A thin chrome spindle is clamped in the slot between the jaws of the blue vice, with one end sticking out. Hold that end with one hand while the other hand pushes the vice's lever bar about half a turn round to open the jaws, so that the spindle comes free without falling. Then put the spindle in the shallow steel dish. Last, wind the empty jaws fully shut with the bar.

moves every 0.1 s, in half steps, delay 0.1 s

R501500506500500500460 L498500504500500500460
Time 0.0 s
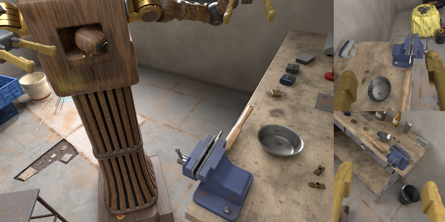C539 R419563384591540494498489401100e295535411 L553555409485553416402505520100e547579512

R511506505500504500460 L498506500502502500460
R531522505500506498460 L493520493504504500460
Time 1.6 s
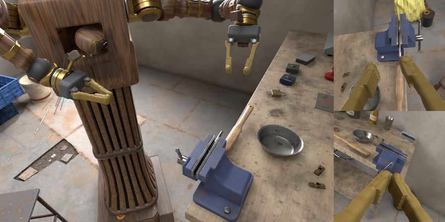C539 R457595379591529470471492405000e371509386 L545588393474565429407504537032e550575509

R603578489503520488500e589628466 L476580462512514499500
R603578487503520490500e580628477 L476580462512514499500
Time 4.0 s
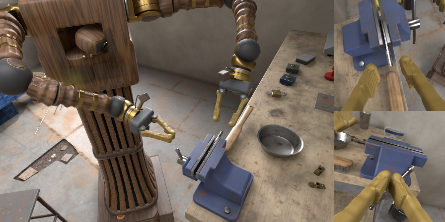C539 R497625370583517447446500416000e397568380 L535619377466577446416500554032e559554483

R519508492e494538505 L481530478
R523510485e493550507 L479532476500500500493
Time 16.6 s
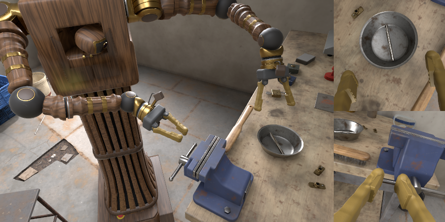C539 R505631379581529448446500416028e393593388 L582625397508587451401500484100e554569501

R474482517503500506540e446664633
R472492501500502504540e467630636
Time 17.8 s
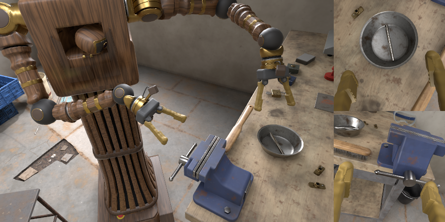C539 R500629381579533448445500416100e382624413 L582624398508587451401500484100e554569501

hold
hold
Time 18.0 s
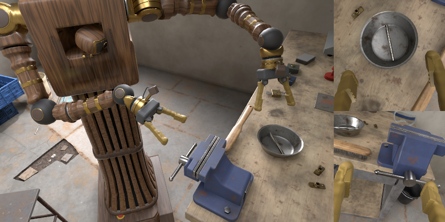C539 R500629381579533448445500416100e382624413 L582625398508587451401500484100e554569501

hold
hold
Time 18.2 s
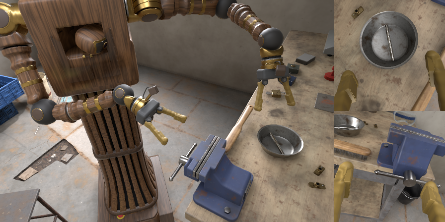C539 R500629381579533448445500416100e382624413 L582625398508587451401500484100e554569501

hold
hold
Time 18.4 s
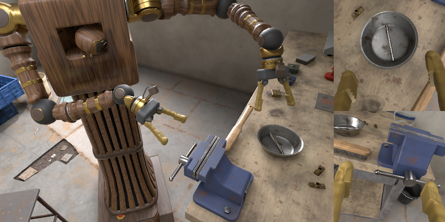C539 R500629381579533448445500416100e382624413 L582625398508587451401500484100e554569501

hold
hold
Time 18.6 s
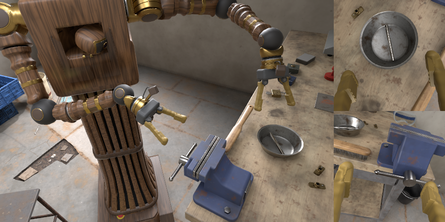C539 R500629381579533448445500416100e382624413 L582625398508587451401500484100e554569501

done
